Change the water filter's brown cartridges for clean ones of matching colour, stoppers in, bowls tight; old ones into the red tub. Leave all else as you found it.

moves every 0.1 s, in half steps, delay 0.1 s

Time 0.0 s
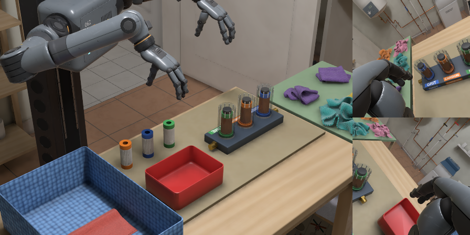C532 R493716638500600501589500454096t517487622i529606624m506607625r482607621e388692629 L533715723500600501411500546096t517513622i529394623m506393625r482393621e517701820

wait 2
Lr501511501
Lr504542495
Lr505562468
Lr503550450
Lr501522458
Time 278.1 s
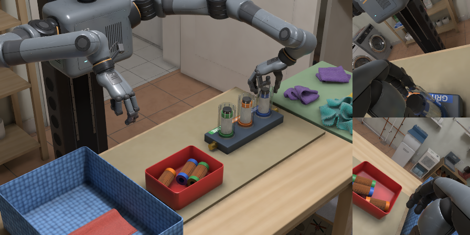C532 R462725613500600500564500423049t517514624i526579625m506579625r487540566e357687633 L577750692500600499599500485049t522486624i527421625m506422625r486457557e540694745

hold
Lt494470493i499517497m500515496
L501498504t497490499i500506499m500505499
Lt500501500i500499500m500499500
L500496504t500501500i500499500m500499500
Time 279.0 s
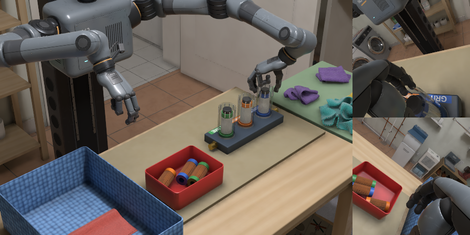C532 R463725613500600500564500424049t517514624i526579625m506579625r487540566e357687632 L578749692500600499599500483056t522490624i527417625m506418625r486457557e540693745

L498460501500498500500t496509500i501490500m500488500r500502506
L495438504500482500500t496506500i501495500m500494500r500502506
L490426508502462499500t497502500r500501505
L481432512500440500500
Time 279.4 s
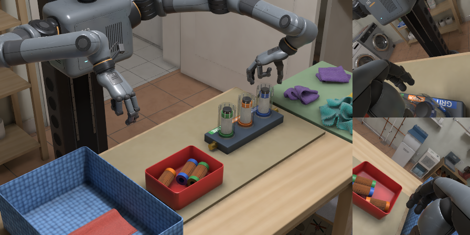C532 R463725613500600500564500424049t517514624i526579625m506579625r487540566e357687632 L577738693500600500600500492076t518500624i528408625m506407625r487460564e541690748

L472446517500420500500r500500502e506460616
L466456522501410502500e495462633
L460460524499408503500e482468638
L458464525498408501500e468470634
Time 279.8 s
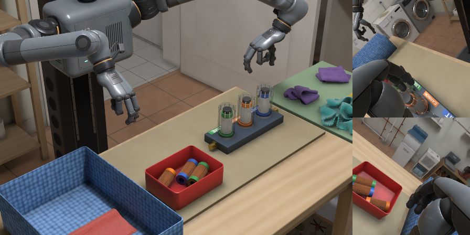C532 R463725613500600500564500424049t517514624i526579625m506579625r487540566e357687632 L571727696500600501586499550076t517499624i528408625m506407625r487460566e541682770

L456466525498408501500
L456470525498414501500
L458474525498422501500
L465480520499446503500
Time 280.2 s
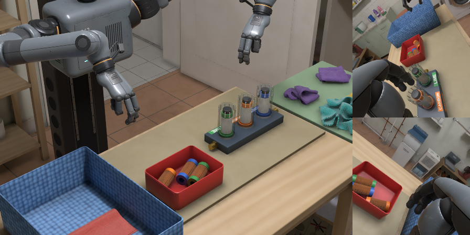C532 R462725613500600500564500424049t517514624i526579625m506579625r487540566e357687632 L562720702500600500537500593076t517499624i528408625m506407625r487460566e532677798

L472484515501472502500
L486492508500488500500
hold
hold
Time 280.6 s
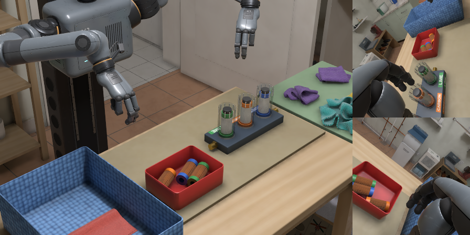C532 R462725613500600500564500424049t517514624i526579625m506579625r487540566e357687632 L557717704500600500517500599076t517499624i528408625m506407625r487460566e526677808

hold
hold
hold
hold
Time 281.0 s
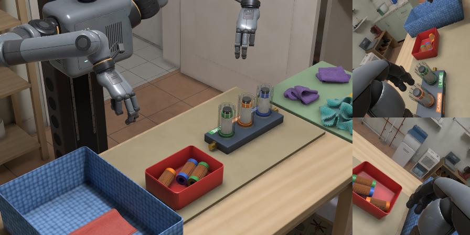C532 R463725613500600500564500424049t517514624i526579625m506579625r487540566e357687632 L557717704500600499517501599076t517499624i528408625m506407625r487460566e526677808

hold
hold
hold
hold
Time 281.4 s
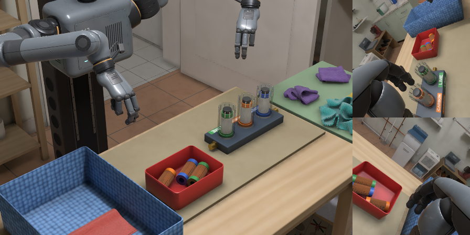C532 R463725613500600500564500424049t517514624i526579625m506579625r487540566e357687632 L557717704500600500517500599076t517499624i528408625m506407625r487460566e526677808

done
